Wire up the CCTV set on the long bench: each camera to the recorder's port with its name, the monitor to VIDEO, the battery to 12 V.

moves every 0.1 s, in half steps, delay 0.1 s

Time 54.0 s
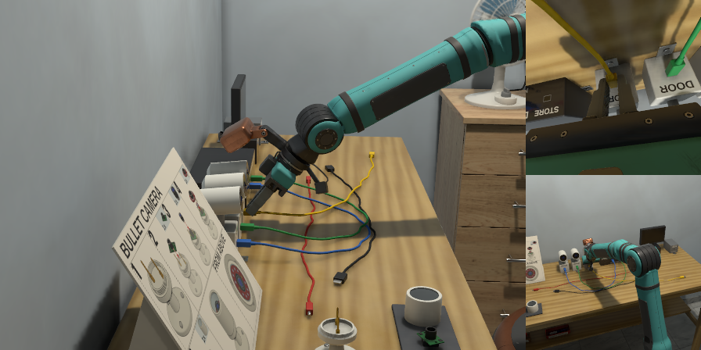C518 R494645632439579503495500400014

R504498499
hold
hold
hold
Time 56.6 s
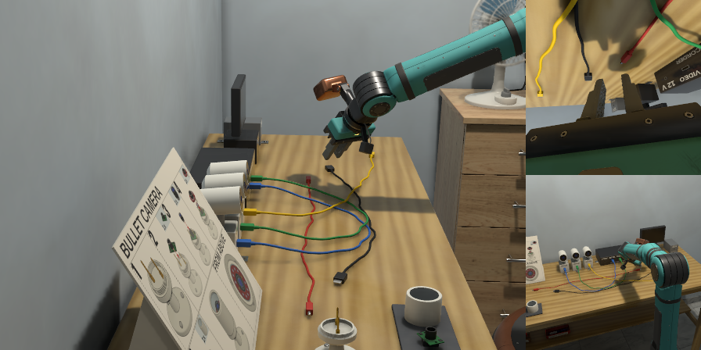C518 R544634706467578554415499448025

R569500614502540498500
R569500614502540498500
R569500612502540498500
R569500612500542498500
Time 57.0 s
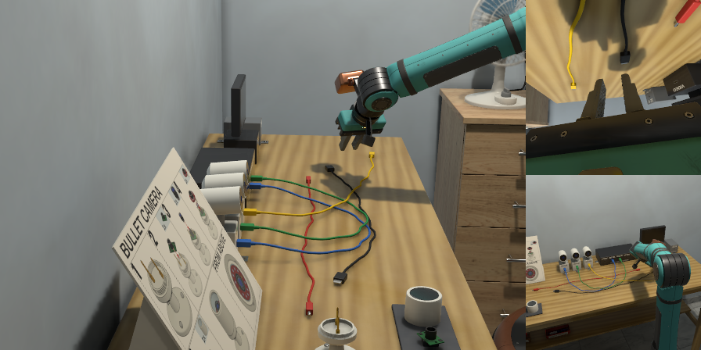C518 R557635728481577561404500471025

R569500612500542498500
R567504612502542500500
R564510605502540500500
R550516586502536498500
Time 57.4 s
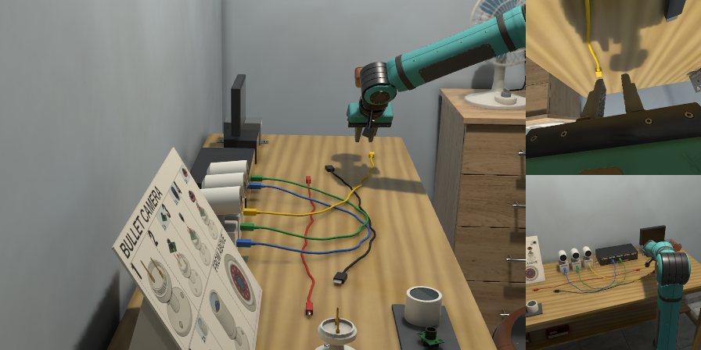C518 R570635748498577564400500498025

R534520564500528498500
R518516534500516498500
hold
hold
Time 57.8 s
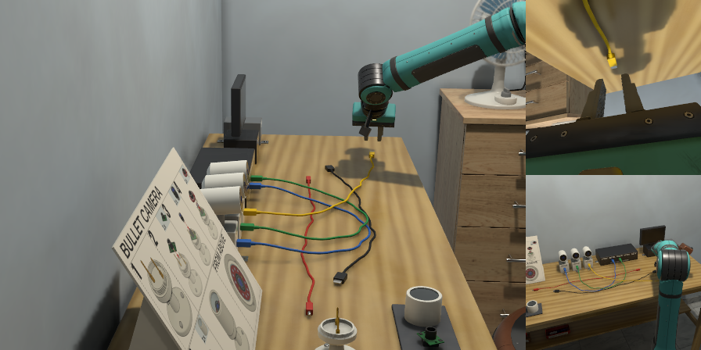C518 R577639762510577563401500516025

hold
R502498500
R502500502
R502514513502502500500
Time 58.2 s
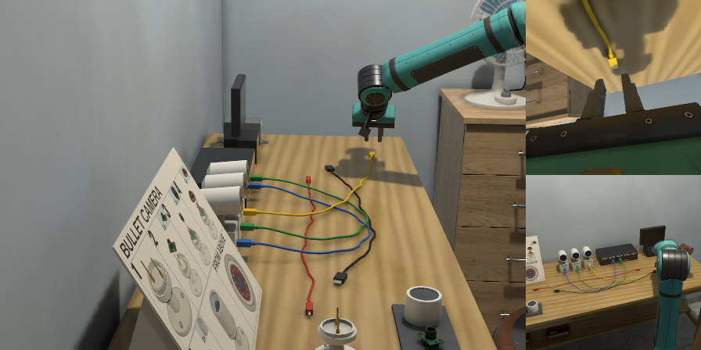C518 R577639762511577563401500517025

R503530523
R504544529500502500500
R504546529
R502544519500502500500
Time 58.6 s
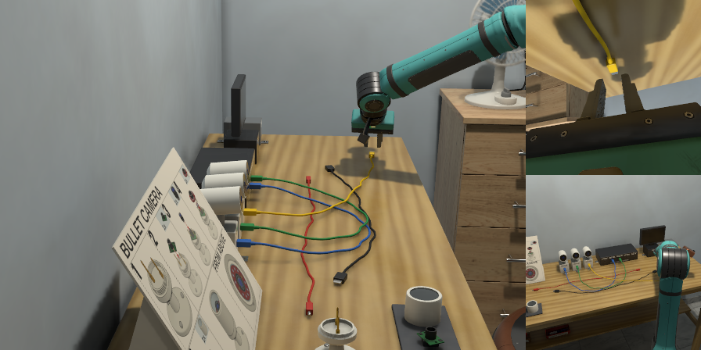C518 R577645766512577563402500518025

R502536511
R501522504
hold
hold
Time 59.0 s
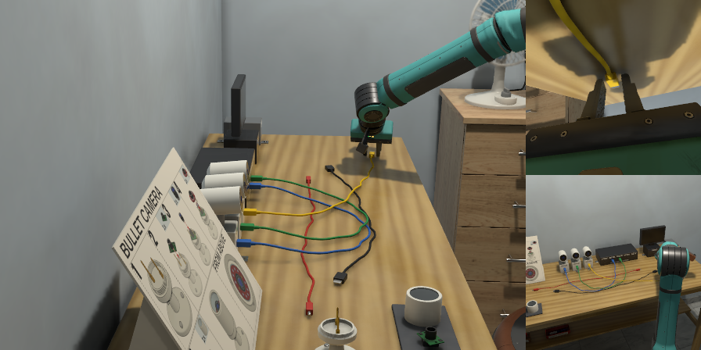C518 R577652768512577563402500519025

R502496498500500500475
hold
hold
R500498498
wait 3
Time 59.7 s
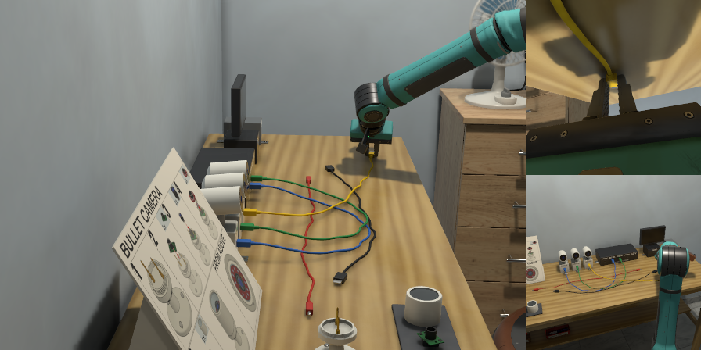C518 R577652768512577563402500519014

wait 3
R504468493500492500500
R503442484500484500500
R491424462500472502500
R473434440500464502500
R454456417500458500500
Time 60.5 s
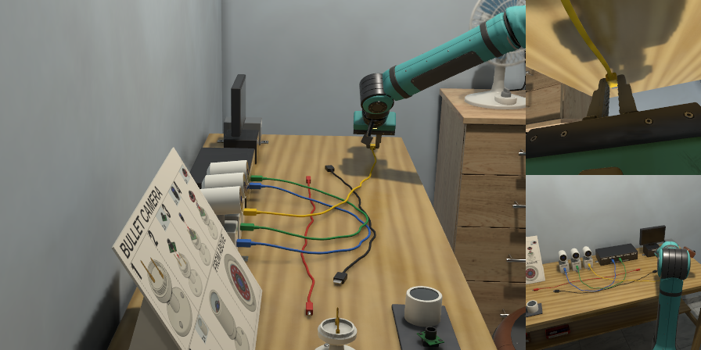C518 R577644765506577564400500509014

R444476405500458500500
R437490397500456502500
R436496395500456502500
R436498393500456502500
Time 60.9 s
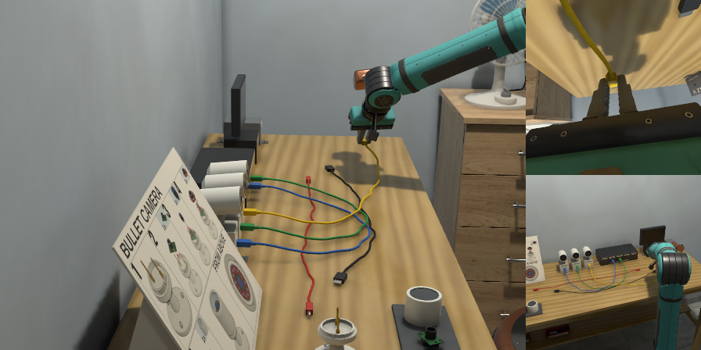C518 R567638749489577563402501482014

R436498393500456502500
R436498391498456502500
R436498391498456502500
R436498391498456500500
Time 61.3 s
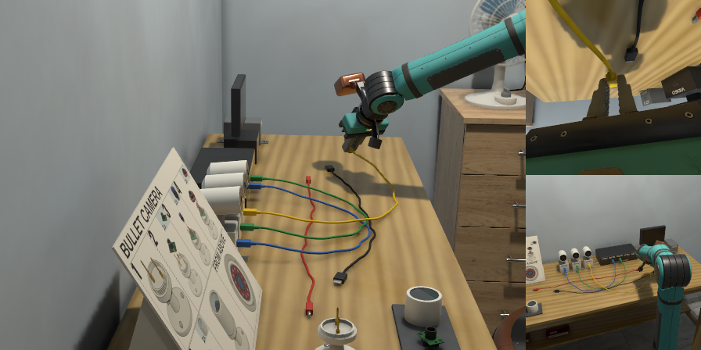C518 R555638729471576558411500455014

R436498391500454500500
R436498391498454502500
R438498392498456502500
R438498392498456502500
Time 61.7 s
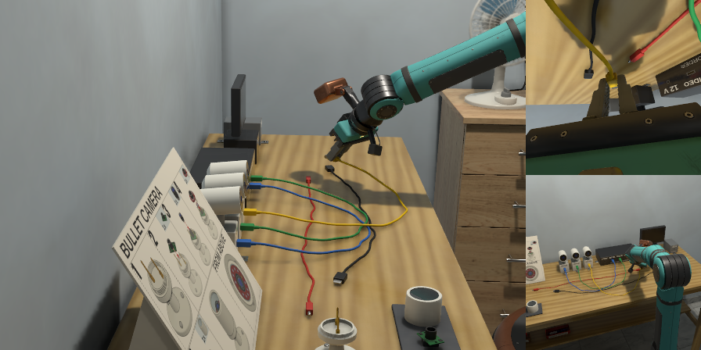C518 R543638709457576548427501432014

R437498389498456502500
R439500390498456502500
R439500390498456502500
R439498390500456502500
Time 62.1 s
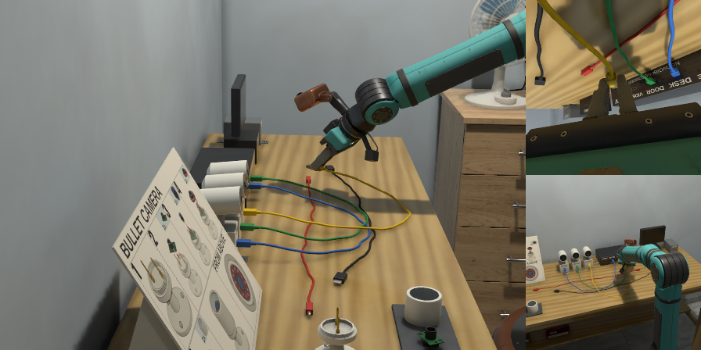C518 R531637688445577533449500414014

R438500392500454500500
R435510397498454500500
R433518409498456502500
R435530436498466502500
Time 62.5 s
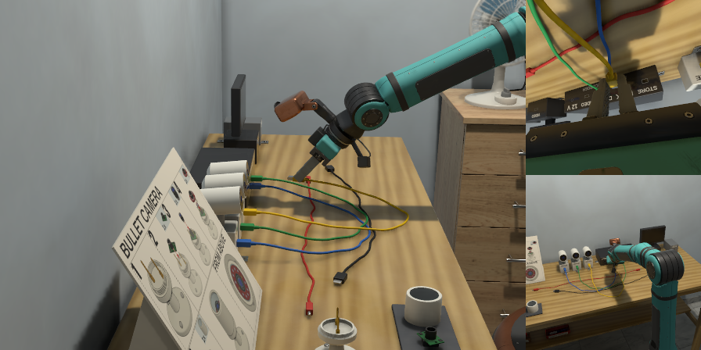C518 R520638668438577516476501403014

R446536463498474502500
R467526483
hold
R500498500
